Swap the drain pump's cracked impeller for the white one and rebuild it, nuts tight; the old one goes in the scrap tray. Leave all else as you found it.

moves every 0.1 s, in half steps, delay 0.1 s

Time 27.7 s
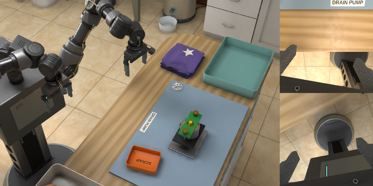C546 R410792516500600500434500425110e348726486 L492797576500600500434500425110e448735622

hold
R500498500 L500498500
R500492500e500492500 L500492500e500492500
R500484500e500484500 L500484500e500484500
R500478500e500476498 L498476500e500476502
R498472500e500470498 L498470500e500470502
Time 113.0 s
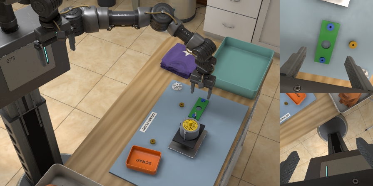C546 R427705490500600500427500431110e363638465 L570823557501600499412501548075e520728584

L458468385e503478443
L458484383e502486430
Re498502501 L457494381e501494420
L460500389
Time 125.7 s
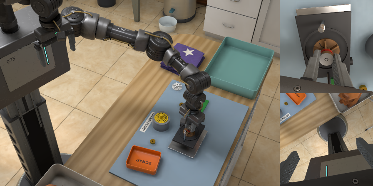C546 R427705489500600500427500431110e363638465 L554834513500600500424500565024e517747557

L500498500500380500500e500500500
L500498500500382500500e500496500
L500498500500384500500
L500498500500382500500e500500500
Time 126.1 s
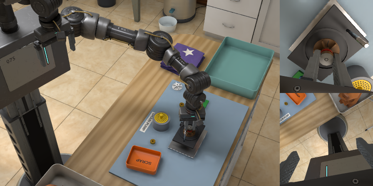C546 R427705489500600500427500431110e363638465 L554834513500600500403500476024e517747557

L500498500500382500500
L500498500500382500500e501496502
L500498500500382500500
L500498500500384500500e501496502
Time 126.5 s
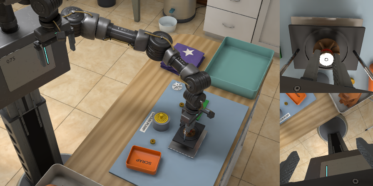C546 R427705489500600500427500431110e363638465 L554834513500600500444500417024e517747557

L500498500500388500500
L498498501500428500500
hold
hold
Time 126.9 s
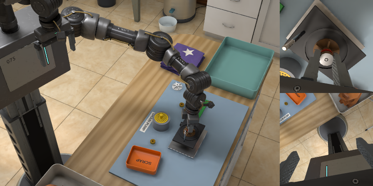C546 R427705489500600500427500431110e363638465 L554834513500600500504500400023e517747557

L498498501500500500500
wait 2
L497498499500546500510
L497498499500594500500
L498498501500616500500
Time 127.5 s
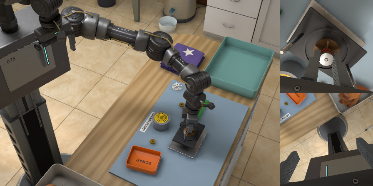C546 R428705489500600500427500431110e363638465 L554834513500600500483500401030e517747557

L500498500500616500500e504476499
L500500500500616500500e505468496
L500500500500616500500
L500500500500618500500
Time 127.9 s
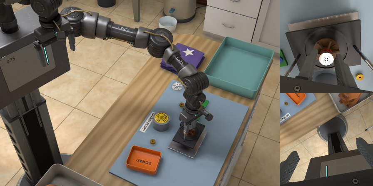C546 R427705489500600500427500431110e363638465 L554834513500600500416500446033e518743557

L499498498500618500500
L499498498500616500500e502478493
L500500500500616500500
L501500502500618500500
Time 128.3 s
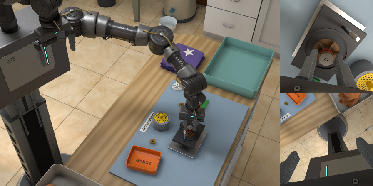C546 R427705489500600500427500431110e363638465 L554834513500600500404500527033e519738556

L498500501500616500500
L500498500499616498500
L500500500500618500500
L500498500500616500500
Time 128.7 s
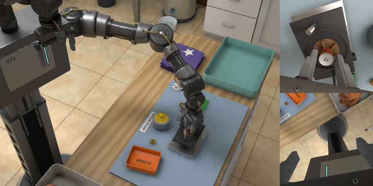C546 R427705489500600500427500431110e363638465 L554834513500600500456500590033e519735555

L499498498500616500500e499490496
L500498500500616500500e500498500
L500502500500616500500
L498502501500618500500e502502499
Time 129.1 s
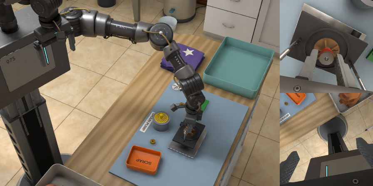C546 R427705489500600500427500431110e363638465 L554834513500600500537500593033e519732554

L498498501500618500500e501504504
L501498502500616500500
L500500500500618500500e500500500
L499500498500616500500
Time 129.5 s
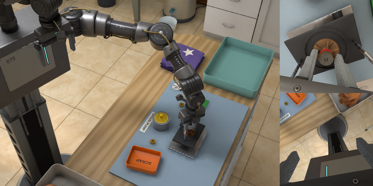C546 R427705489500600500427500431110e363638465 L554834513500600500594500534033e519732553

L500500500500616500500e501504502
L500498500500618500500e501502502
L501500502500602500485
L500500500500520500500
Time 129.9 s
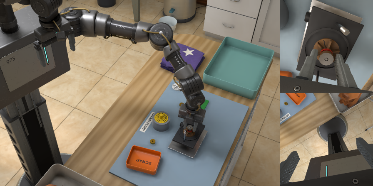C546 R427705489500600500427500431110e363638465 L554834513500600500589500454033e519732554

L497500499500432500500
L499498498500386500500
L499498498500376500500
L499498498500376500500
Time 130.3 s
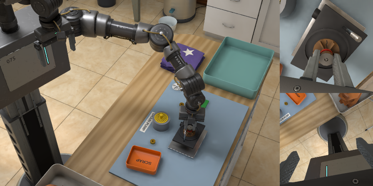C546 R427705489500600500427500431110e363638465 L554834513500600500600500497025e519734554

L499498498500374500490
L499498498499376498500
L499498498499374498500
L500498500499376498500
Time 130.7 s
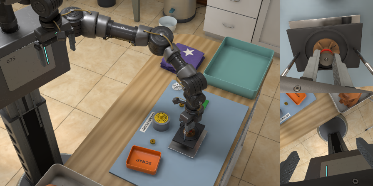C546 R428705489500600500427500431110e363638465 L554834513500600500564500576024e519739556

L500498500499378498500
L500498500499378498500e499510504
L500498500500374500500
L500498500500374500500
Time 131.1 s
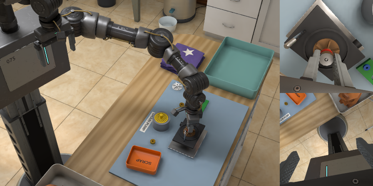C546 R427705489500600500427500431110e363638465 L554834513500600500482500598024e518743557

L500498500500376500500
L500498500500376500500
L500498500499376498500e501506502
L500498500499374498500
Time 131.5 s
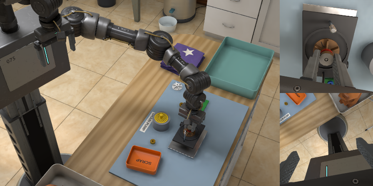C546 R427705489500600500427500431110e363638465 L554834513500600500412500548024e517746557

L500498500499374498500e501498504
L500498500500376500500
L498498501500376500500e501498502
L498498501500376500500e501494504
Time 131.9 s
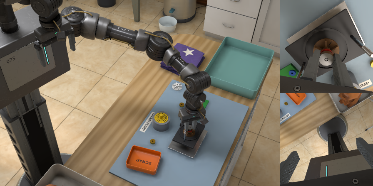C546 R427705489500600500427500431110e363638465 L554834513500600500408500461024e517746557

L498498501500376500500
L498498501500376500500e501500502
L498498501500374500500
L498498501500376500500
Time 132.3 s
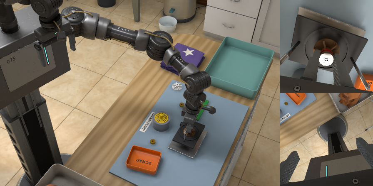C546 R428705489500600500427500431110e363638465 L554834513500600500483500402024e517747557

L498498501500384500500
L498498501500424500500
hold
L498498499500494500500
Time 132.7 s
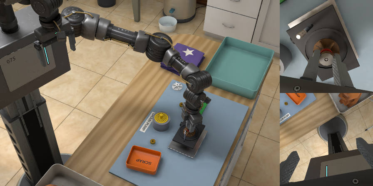C546 R428705489500600500427500431110e363638465 L554834513500600500537500407024e517749557

hold
hold
L498498499500550500510
L498498499500600500508e504482499
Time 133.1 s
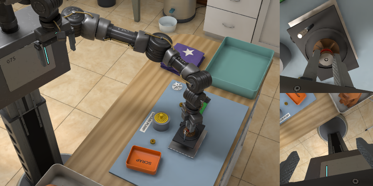C546 R428705490500600500427500431110e363638465 L554834513500600500527500404024e517749557

L498498501500624500500
L500498500500626500500
L500500500500622500500
L499500498500624500500e505476494
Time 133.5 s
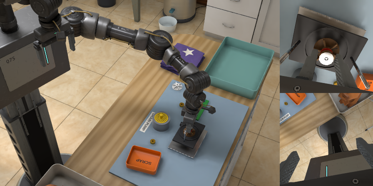C546 R427705489500600500427500431110e363638465 L554834513500600500452500412032e518746557

L500500500500624500500
L500498500500624500500e505470494
L498498501500624500500
L500498500499622498500
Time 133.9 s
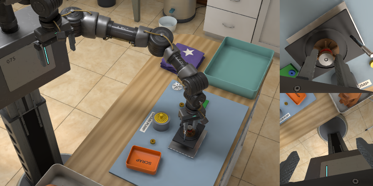C546 R427705489500600500427500431110e363638465 L554834513500600500402500482032e518741556

L501500502500624500500
L501500502500622500500
L500500500500622500500
L499498498500624500500
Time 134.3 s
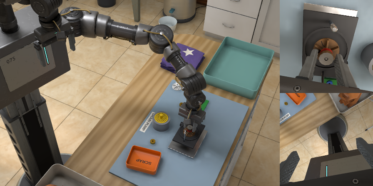C546 R427705489500600500427500431110e363638465 L554834513500600500424500565032e519737555

L498498501500624500500
L498498499499622498500
L500500500499622498500e503486495
L500500500500624500500e499498498
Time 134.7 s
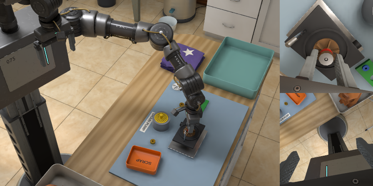C546 R427705489500600500427500431110e363638465 L554834513500600500502500600032e519733554

L500500500500622500500e502502499
L500500500500624500500e502502499
L500500500500624500500e500500500
L500500500500624500500e500502500
